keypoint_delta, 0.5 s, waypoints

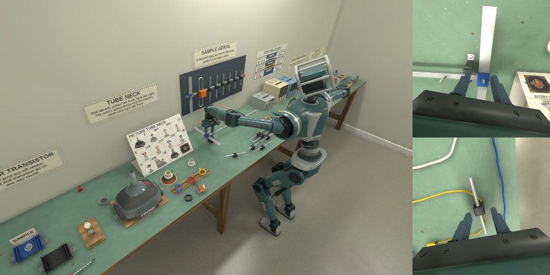R 929 1057 1828, 0 100 0, 65 0 -76, 44. L 33 994 1377, 0 100 1, -85 0 -53, 44. Base. Camera 1113, 1 60 80, 100 -1 0

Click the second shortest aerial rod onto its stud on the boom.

R500504502 L595503432495500557507501444 B500500500
